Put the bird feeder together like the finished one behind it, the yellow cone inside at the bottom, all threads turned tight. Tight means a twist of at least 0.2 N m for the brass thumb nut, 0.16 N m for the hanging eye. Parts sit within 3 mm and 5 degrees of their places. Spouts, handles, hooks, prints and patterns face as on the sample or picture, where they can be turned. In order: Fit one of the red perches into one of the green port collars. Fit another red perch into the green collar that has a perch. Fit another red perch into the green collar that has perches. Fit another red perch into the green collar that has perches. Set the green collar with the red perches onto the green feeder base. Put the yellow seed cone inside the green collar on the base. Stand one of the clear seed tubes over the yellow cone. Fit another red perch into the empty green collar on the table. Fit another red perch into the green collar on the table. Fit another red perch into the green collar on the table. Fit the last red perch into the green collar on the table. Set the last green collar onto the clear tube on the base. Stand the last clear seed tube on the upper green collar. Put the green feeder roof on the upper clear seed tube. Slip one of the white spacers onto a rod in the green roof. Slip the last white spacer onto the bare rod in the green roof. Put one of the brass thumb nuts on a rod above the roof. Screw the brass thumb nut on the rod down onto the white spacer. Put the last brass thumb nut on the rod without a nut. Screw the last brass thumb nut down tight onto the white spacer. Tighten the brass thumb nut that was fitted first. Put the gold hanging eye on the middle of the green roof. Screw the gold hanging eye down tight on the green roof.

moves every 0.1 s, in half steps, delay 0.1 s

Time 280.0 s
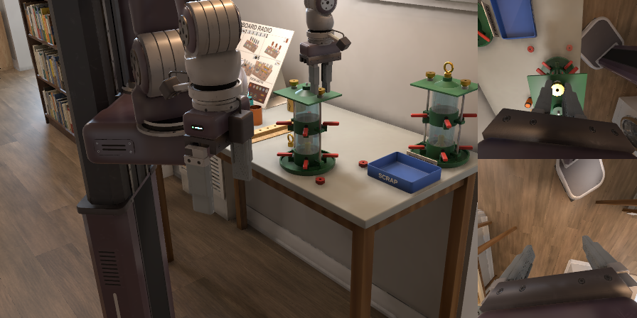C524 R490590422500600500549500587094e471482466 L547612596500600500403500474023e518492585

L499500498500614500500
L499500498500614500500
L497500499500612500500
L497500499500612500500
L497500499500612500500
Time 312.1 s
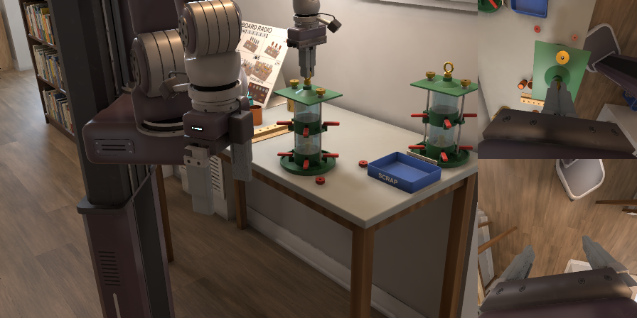C524 R489590422500600500549500587094e471482466 L540604606500600500416500446005e508488587

L500504500500588500500
L498504501500600500500
L498504501500604500500
L500504500500600500500
L500504500500578500500
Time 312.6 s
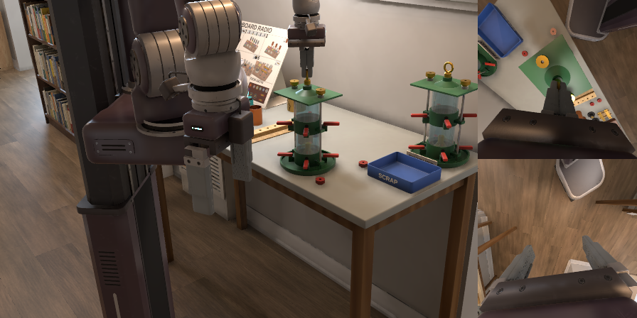C524 R489590422500600500549500587094e471483466 L539604606500600500402500518005e508488587

L500504500500552500500
L500504500500538500500
L500504500500536500500
L500504500500536500500
L500504500500540500500
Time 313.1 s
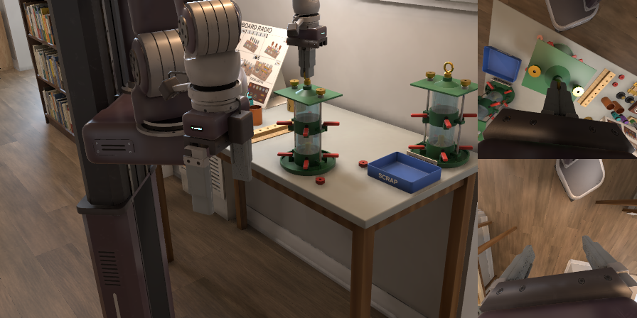C524 R489590422500600500549500587094e471483466 L539604606500600500425500566005e508488587

L498504501500562500500
L498504501500584500500
L500504500501574502500
L500504500500552500500
L500504500500538500500
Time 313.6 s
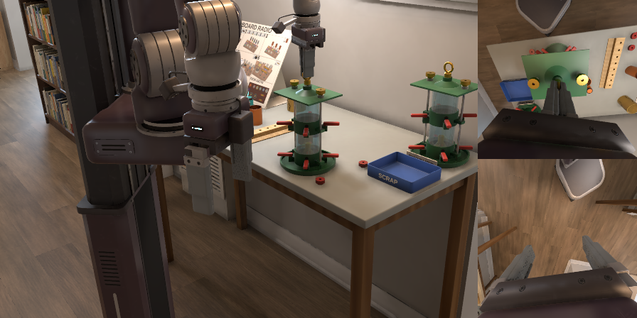C524 R489590422500600500549500587094e471483466 L539604607500600500473500596005e508488587

L500504500500536500500
L500504500500536500500
L500504500500540500500
L500504500500562500500
L500504500500588500500
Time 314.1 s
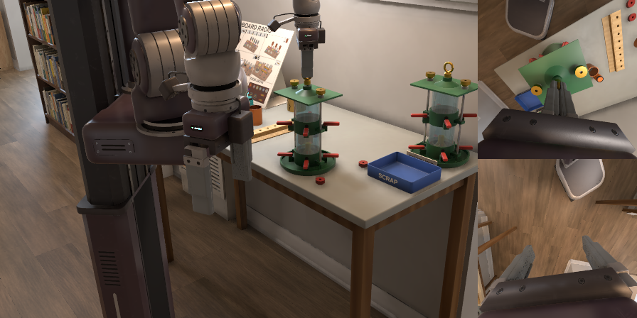C524 R489590422500600500549500587094e471483466 L539604607500600500509500600005e508488587

L500504500500602500500
L500504500500606500500
L500502500500606500500
L500502500500606500500
L500502500500606500500
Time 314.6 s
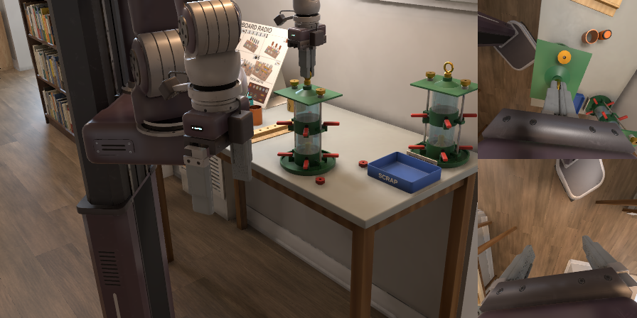C524 R489590422500600500549500587094e471483466 L539604607500600500585500553005e508488587

L500502500500604500500
L500502500500604500500
L500502500502604499500
L500502500502596499500
L500502500500580500500
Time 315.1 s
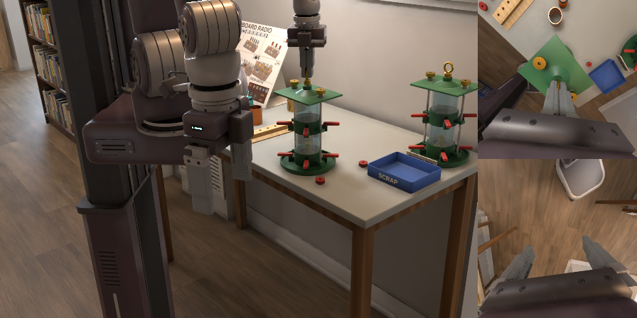C524 R489590422500600500549500587094e471483466 L540604607500600500593500462005e508488587

L500502500500548500500
hold
hold
hold
L500500500
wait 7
L500500500500500500537
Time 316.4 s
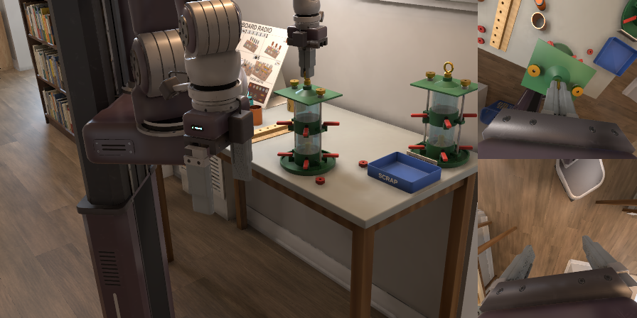C524 R489590422500600500549500587094e471483466 L540604607500600500578500437005e508488587

hold
hold
hold
L498498501500492500500
L498500501500464500500
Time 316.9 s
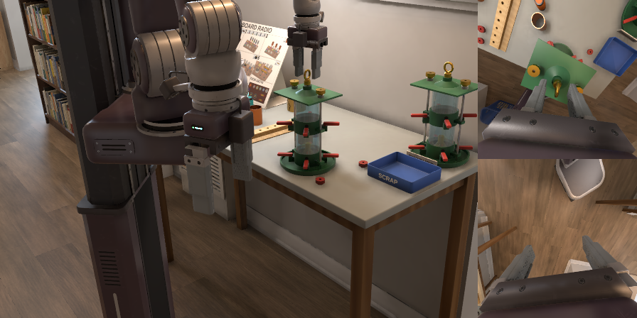C524 R490590422500600500549500587094e471483466 L540604607500600500578500438042e508488587

L500502500502430499500
L500502500502406499500
L499500498500394500500
L499498498500388500500
L498498501500388500500
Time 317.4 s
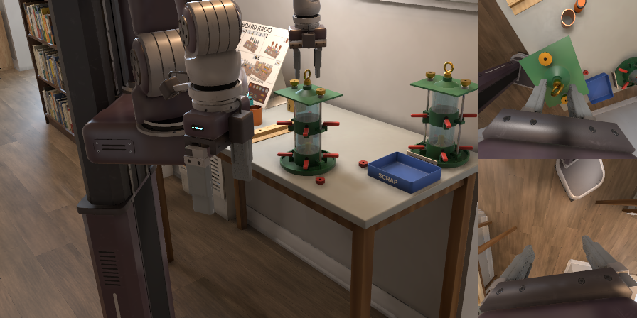C524 R490590422500600500549500587094e471483466 L540605606500600500600500508042e508488587

L498498501500388500500
L500498500500388500500
L499500498500388500500
L499500498499386498500
L500498500499388498500
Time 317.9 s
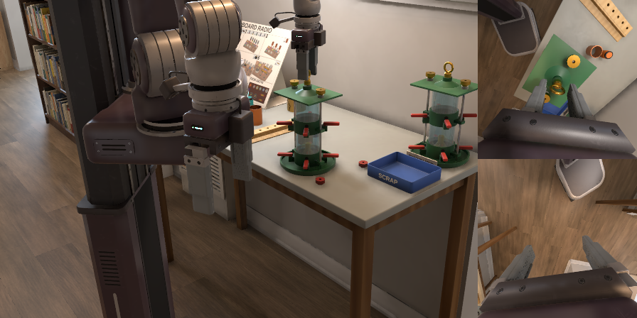C524 R490590422500600500549500587094e471483466 L539605606499600500543500590042e508488587

L498498501500388500500
L498500501500388500500
L500500500500388500500
L500498500500388500500
L500498500500388500500
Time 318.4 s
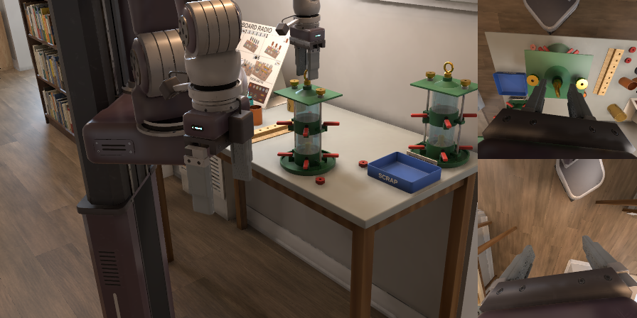C524 R490590422500600500549500587094e471483466 L540604607500600500444500583042e508488587

L499498498499386498500
L499500498499388498500
L500500500500388500500
L500498500500388500500
L500498500500388500500
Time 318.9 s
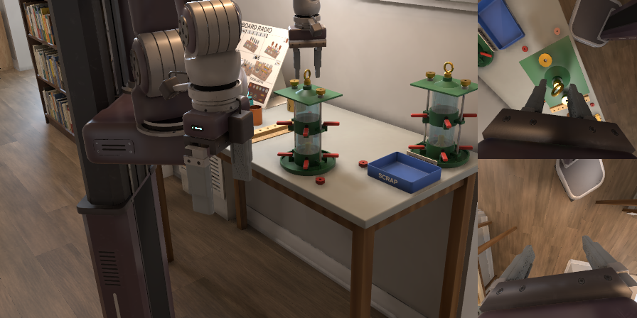C524 R489590422500600500549500587094e471483466 L540604606500600500400500494042e508488587

L498498501499388498500
L498500501499386498500
L500500500500388500500
L500498500500388500500
L500498500500390500500
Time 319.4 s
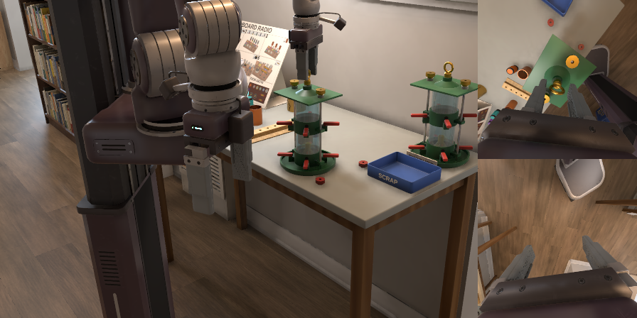C524 R489590422500600500549500587094e471483466 L540604606500600500455500411042e508488587

L500498500500400500500
L500498500500418500500
L500500500500454500500
L498500501500484500500
hold
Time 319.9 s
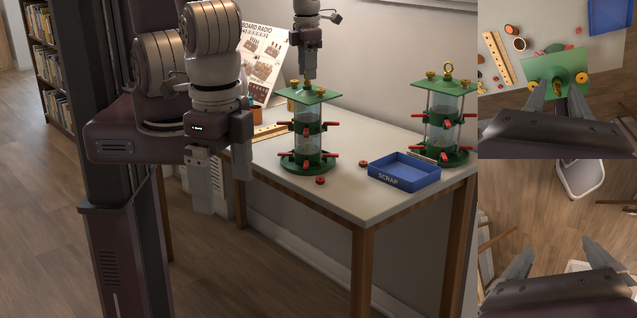C524 R490590422500600500549500587094e471483466 L540604606500600500522500402042e508488587

L500498500500500500460
L499498498500502500460
L499500498500502500460
L497500499500500500500
hold
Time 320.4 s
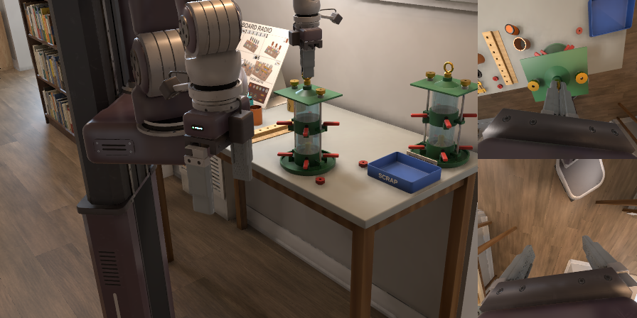C524 R490590422500600500549500587094e471482466 L540604607500600500522500402005e508488587

hold
L497500499500508500500
L497500499500538500500
L497500499500572500500
L497500499500596500500
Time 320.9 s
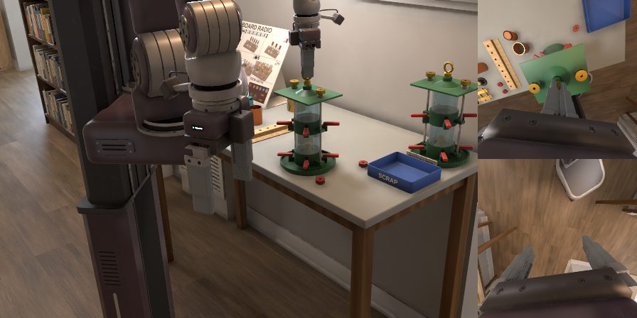C524 R490590422500600500549500587094e471483466 L540604607500600500504500400005e508488587

L497500499500606500500
L498500501500612500500
L498500501500614500500
L498500501500612500500
L498500501500612500500
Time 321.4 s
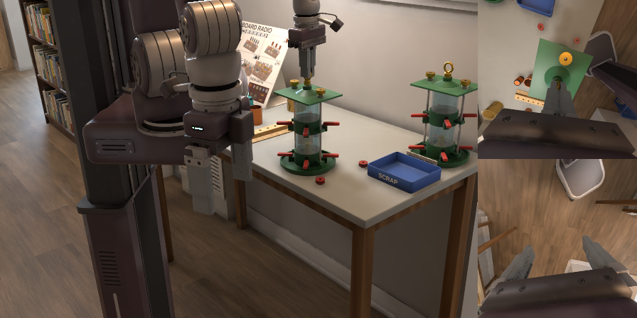C524 R490590422500600500549500587094e471483466 L540604606500600500418500442005e508488587

L498500501500614500500
L498500501500614500500
L500500500500612500500
L500500500500612500500
L500500500500612500500
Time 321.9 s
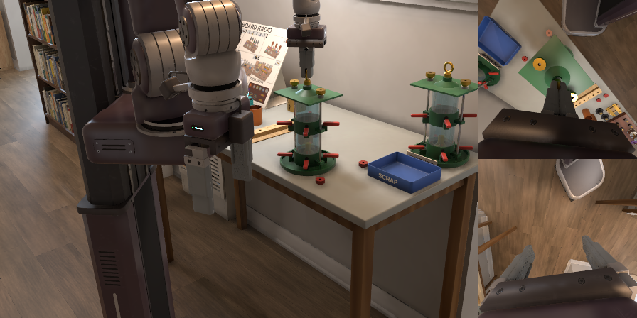C524 R489590422500600500549500587094e471483466 L539604606500600499409500541005e508488587

L500500500500612500500
L500500500500614500500
L500500500500612500500
L500500500500612500500
L500500500500614500500
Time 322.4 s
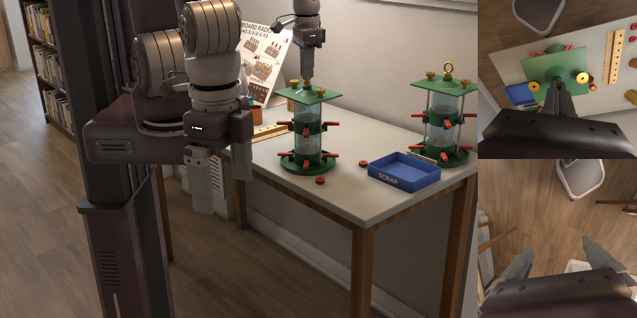C524 R489590422500600500549500587094e471483466 L539604606500600500489500599005e508488587

L500500500500614500500
L500500500500612500500
L500500500500612500500
L499500498500612500500
L499502498500612500500
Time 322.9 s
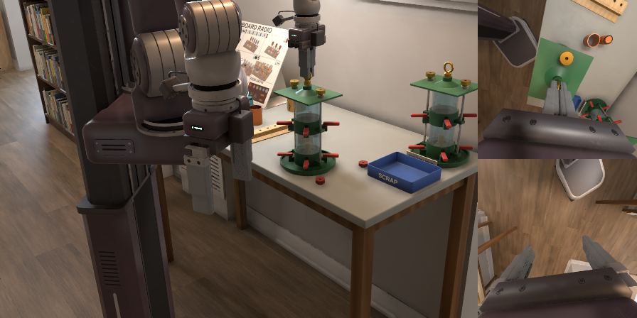C524 R489590422500600500549500587094e471483466 L539604607499600500574500567005e508488587

L499502498500614500500
L499502498500614500500
L499502498500610500500
L499502498500600500500
L499502498500582500500
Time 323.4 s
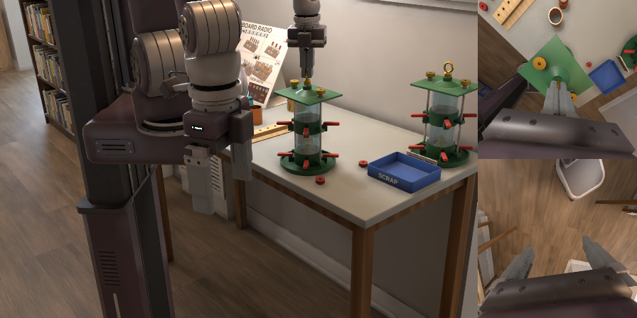C524 R489590422500600500549500587094e471483466 L540604607500600500592500462005e508488587

L499502498500546500500
L499502498500516500500
hold
hold
L500500500500500500500
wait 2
